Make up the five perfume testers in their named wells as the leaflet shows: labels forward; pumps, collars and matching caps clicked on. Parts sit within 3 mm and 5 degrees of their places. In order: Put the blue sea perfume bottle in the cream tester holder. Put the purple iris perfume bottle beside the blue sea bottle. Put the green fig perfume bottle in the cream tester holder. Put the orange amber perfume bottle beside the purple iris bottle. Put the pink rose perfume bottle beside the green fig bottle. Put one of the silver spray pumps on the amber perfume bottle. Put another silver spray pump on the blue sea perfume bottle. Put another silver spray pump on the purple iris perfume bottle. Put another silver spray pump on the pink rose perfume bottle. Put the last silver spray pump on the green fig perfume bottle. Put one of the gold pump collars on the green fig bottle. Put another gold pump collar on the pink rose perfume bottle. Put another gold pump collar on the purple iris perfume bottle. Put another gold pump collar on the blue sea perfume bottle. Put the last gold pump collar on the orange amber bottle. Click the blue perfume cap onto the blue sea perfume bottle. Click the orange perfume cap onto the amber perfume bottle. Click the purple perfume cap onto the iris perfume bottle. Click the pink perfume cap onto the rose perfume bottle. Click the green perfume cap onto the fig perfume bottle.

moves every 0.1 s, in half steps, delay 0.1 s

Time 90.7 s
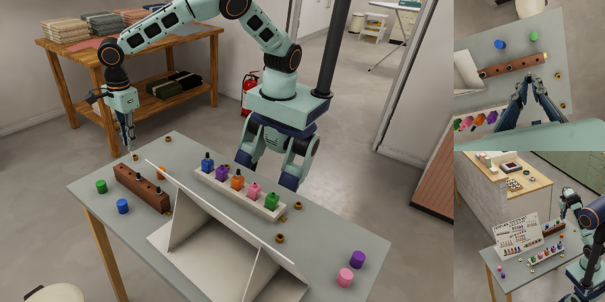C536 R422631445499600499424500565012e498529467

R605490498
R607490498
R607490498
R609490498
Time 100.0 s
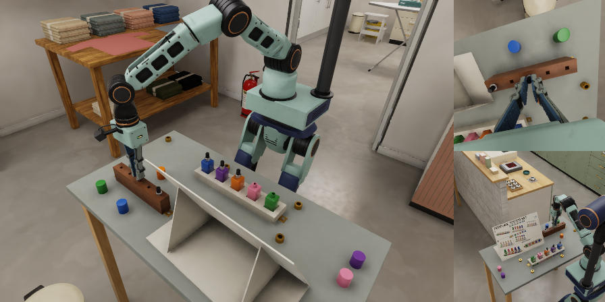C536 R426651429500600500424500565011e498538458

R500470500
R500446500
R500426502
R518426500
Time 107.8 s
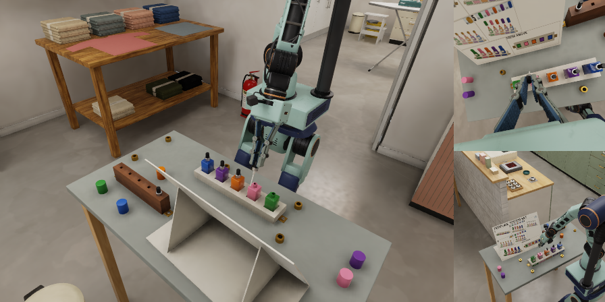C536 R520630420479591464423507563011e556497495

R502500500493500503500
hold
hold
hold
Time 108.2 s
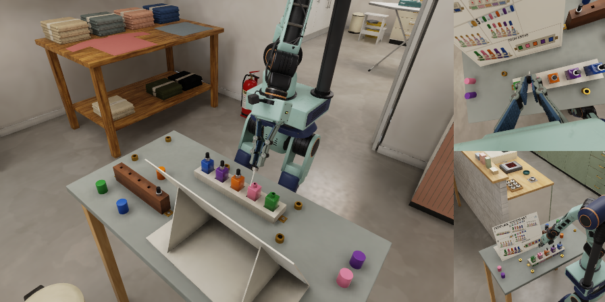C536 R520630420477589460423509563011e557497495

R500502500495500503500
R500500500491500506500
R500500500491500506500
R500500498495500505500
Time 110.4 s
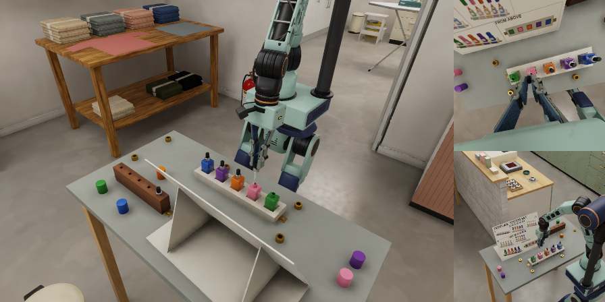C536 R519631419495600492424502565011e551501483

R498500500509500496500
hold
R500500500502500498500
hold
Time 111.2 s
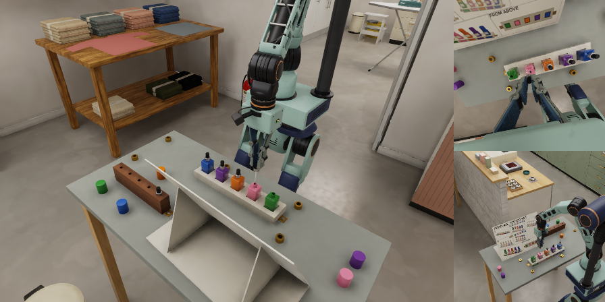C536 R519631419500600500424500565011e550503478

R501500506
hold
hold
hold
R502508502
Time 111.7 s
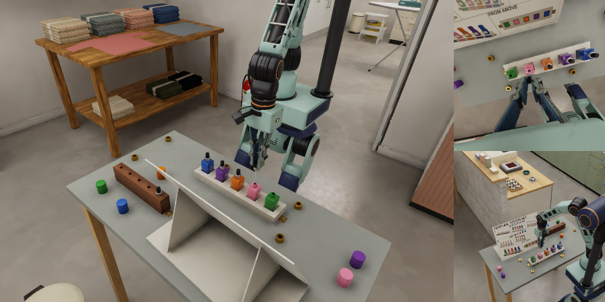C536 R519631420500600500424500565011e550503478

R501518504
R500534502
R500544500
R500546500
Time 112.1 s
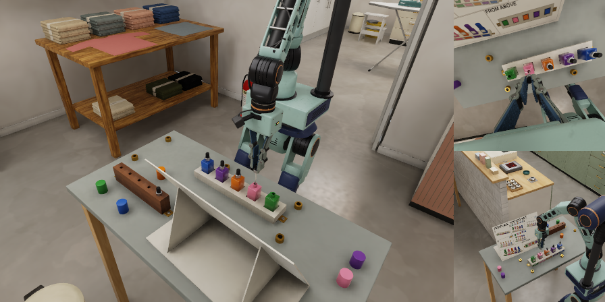C536 R520635420500600500424500565011e550504476

R500540500
R500528500
R500516500
hold
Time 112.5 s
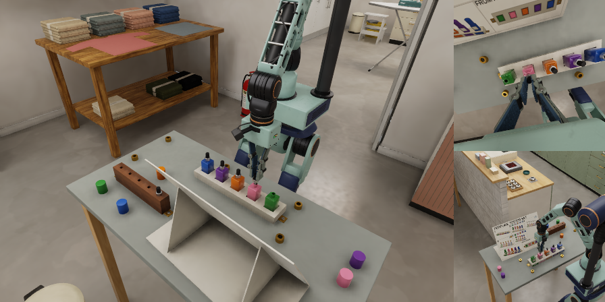C536 R520643420500600500424500565011e549507470

hold
hold
hold
R500502498
R498506498
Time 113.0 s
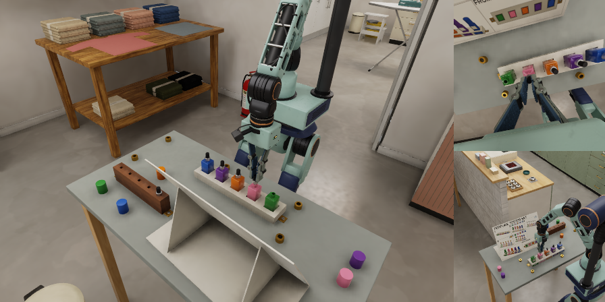C536 R520644420500600500424500565011e549507470

R498510498
R498510498
R498510500
R500510500
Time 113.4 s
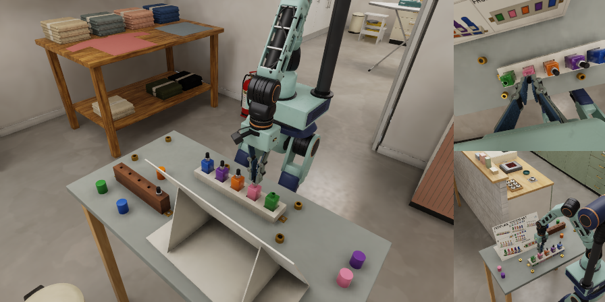C536 R519646420500600500424500565011e549508468

R500512500
R500510500
R500514500
R500520500500500500500
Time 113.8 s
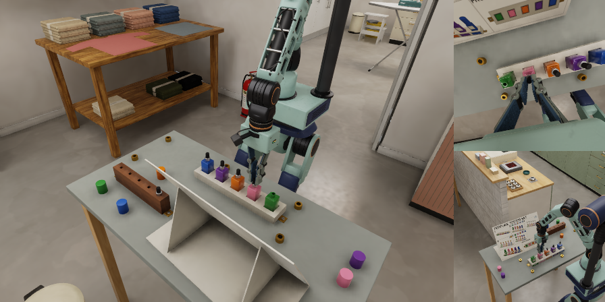C536 R519647420500600500424500565011e548509467

R500522500
R500502498
hold
R500500500
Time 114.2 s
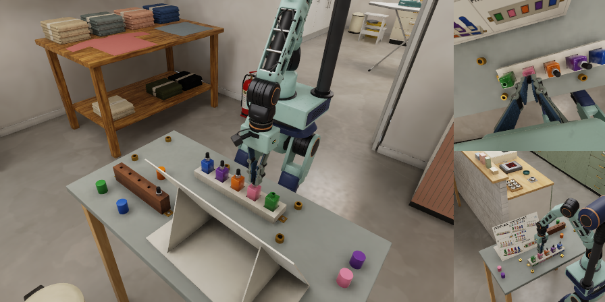C536 R519648420500600500424500565011e548509467

hold
hold
hold
R500500500500500500522
hold
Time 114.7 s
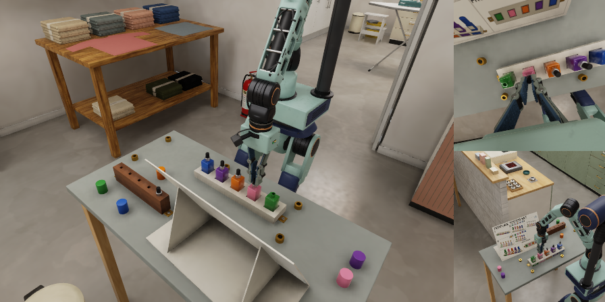C536 R519648420500600500424500565011e548509467

hold
R500500500
hold
hold
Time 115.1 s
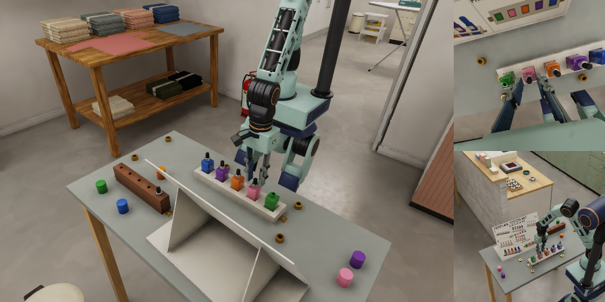C536 R519648420500600500424500565033e548509467

hold
R500484500
R496464501
R468458506
R432466510
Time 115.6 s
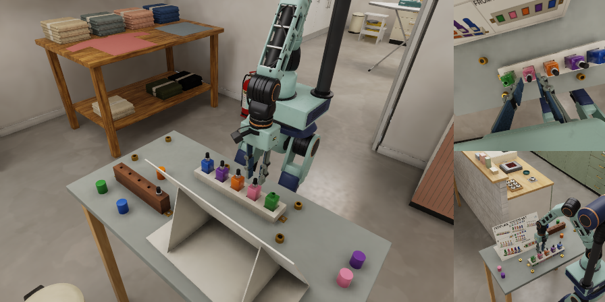C536 R519645420500600500424500565033e548507470

R407480513498500502500
R395488513495500503500
R390490507497500503500
R389492501497500503500
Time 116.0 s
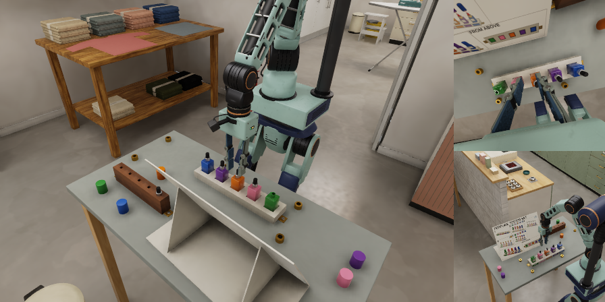C536 R501638422499600498424501565033e541506472

R387492492497500505500
R388492487495500505500
R392492481
R390492477497500503500
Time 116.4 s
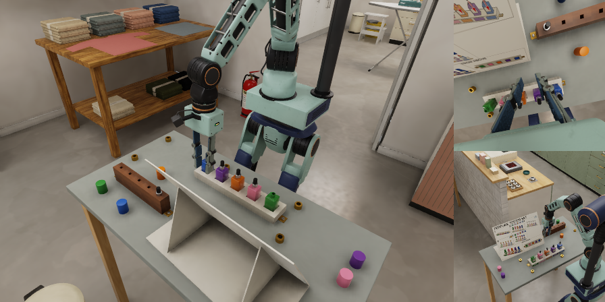C536 R476636422497600495424501565033e530510469

R394496469495500505500e453538470
R399500466495500505500
R420512471497500505500
R443528478497500503500
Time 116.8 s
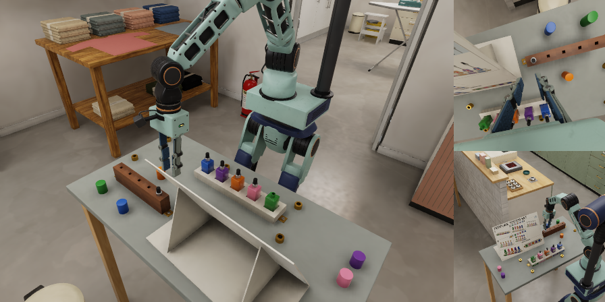C536 R453635416495600493424501565033e519519462

R472532486
R491528496
R500518500
R502512500
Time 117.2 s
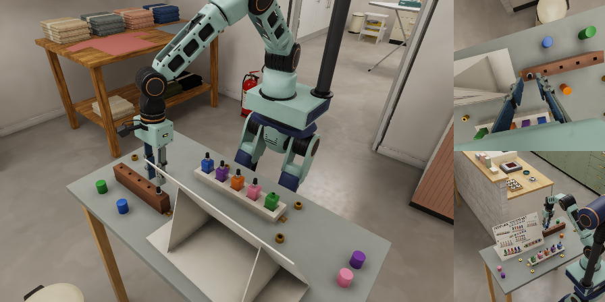C536 R445641413494600492424500565033e512525459

hold
hold
hold
R502512500
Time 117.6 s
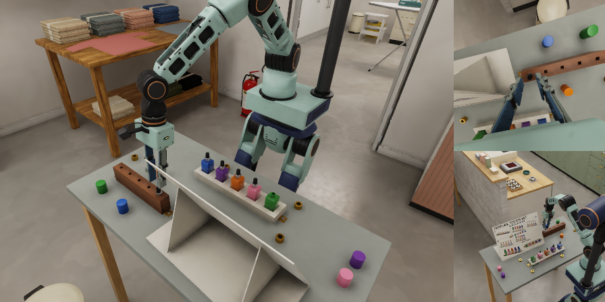C536 R445643413493599492424500565033e512526459

R502524500
R500532500
R500532500
R502524502
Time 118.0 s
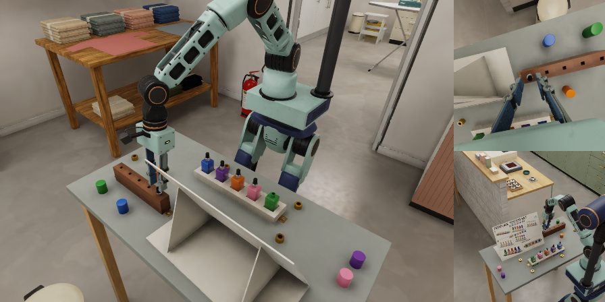C536 R445647413493599492424500565033e511527457

R500514500
R500506500
hold
hold
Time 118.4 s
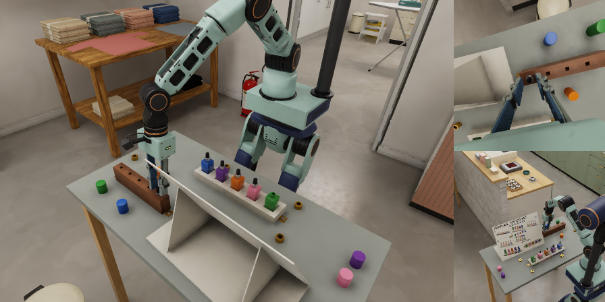C536 R445651413493599492424500565033e510529457

hold
R500500500500500500466
hold
hold
hold
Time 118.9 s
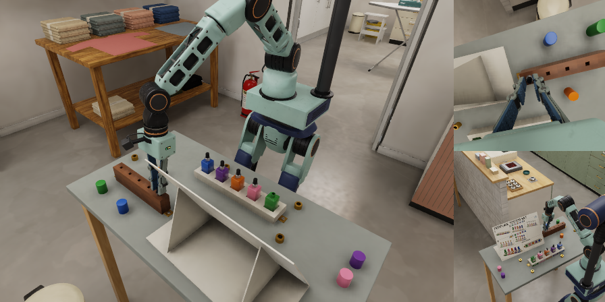C536 R445651413493599492424500565014e510529457

hold
hold
R500490500
R500472500
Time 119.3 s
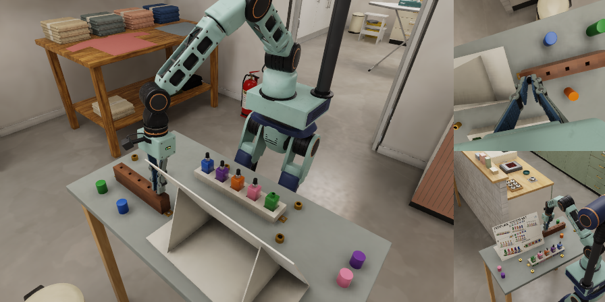C536 R445651413493599492424500565011e510529457

R500448500
R500426500
R512418502500500500500
R531418507
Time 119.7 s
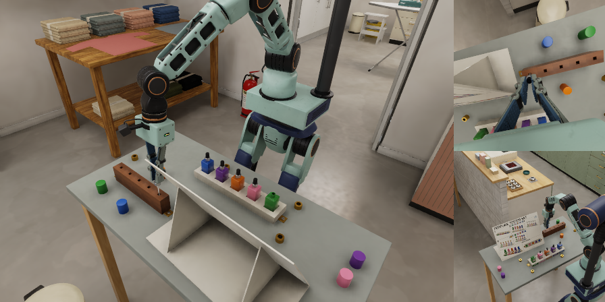C536 R446638413493599491424500565011e513524460

R557436512
R580462517
R595486516
R601494513
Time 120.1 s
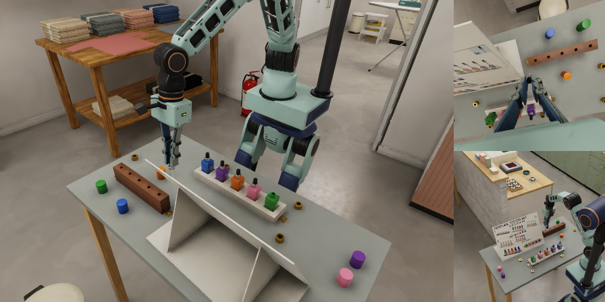C536 R460627416493599491424500565011e523513467

R600496509
R601498507e554474526
R602498503
R602498499
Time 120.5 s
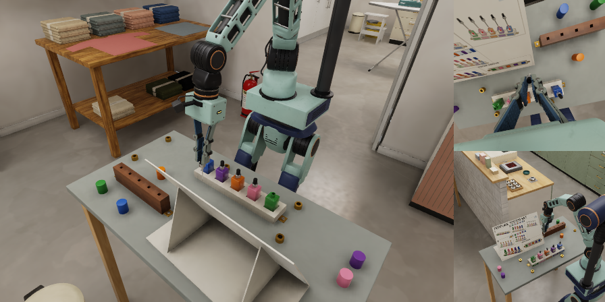C536 R482626417493599491424500565011e536506474

R601498495
R602498491
R601498489
R599496484
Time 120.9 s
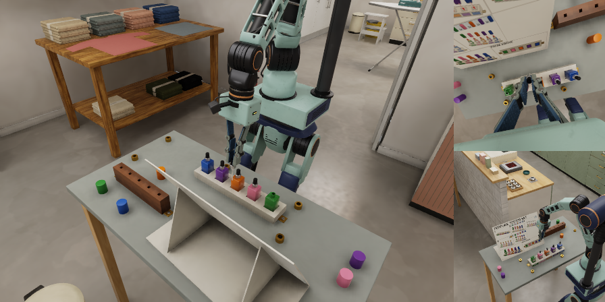C536 R501625416493599491424500565011e545502480

R598498480
R597500476
R585506477
R563516483
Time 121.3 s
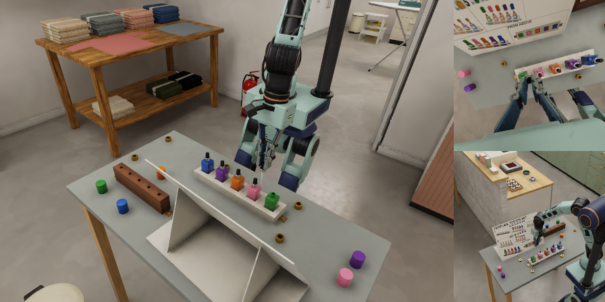C536 R523625411493599491424500565011e552501482

R539522490
R515524495
R502520498
R498512500
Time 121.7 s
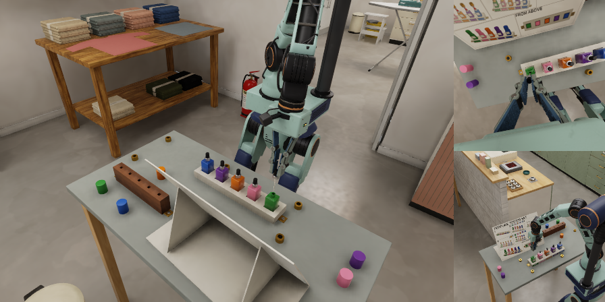C536 R532630409493599492424500565011e556502479

R500506502
hold
R500500500
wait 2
R500502500
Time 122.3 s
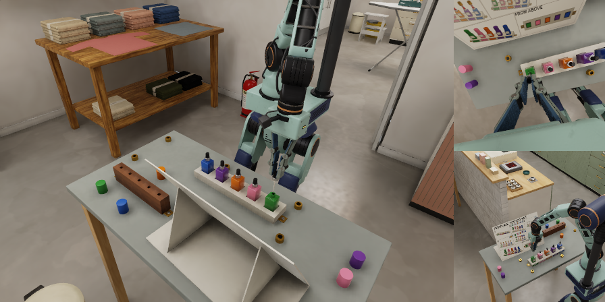C536 R532631409493599491424500565011e555503478

R502508502
R502510502
R502510500
R500512500
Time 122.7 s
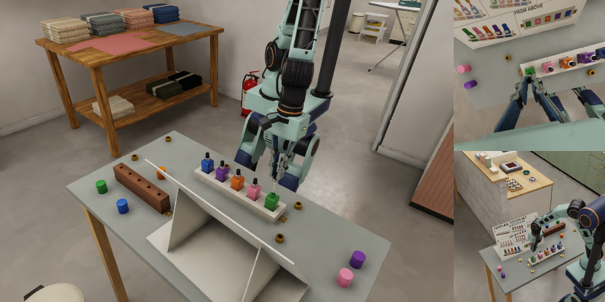C536 R533632409493599491424500565011e556503477

R500512502
R500510502
R500510500
R500512498
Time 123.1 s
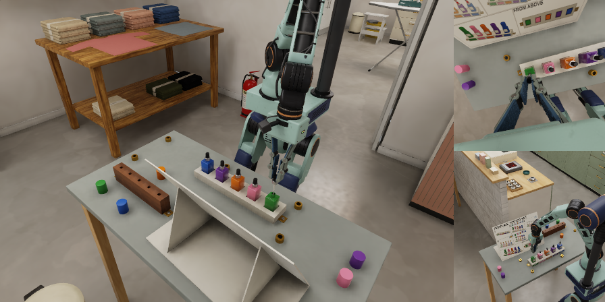C536 R533635409493599491424500565011e556504476

R500512500
R500508500
R500504500
hold
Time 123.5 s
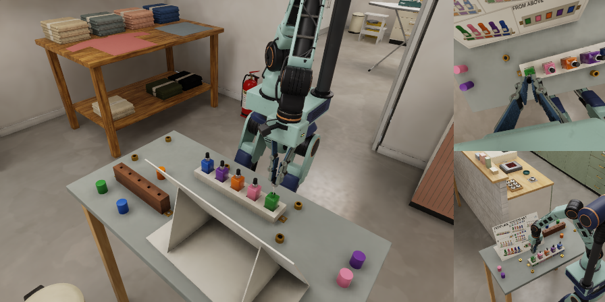C536 R533637409493599491424500565011e556505474

hold
R500506500e509504494
R500516500e509508488
R500528500
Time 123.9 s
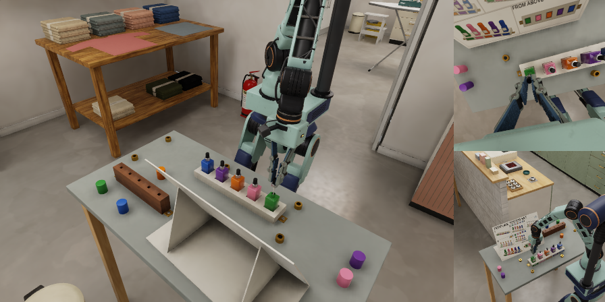C536 R533638409493599491424500565011e556505474

R500532500
R500526500
R500514500
R500506500
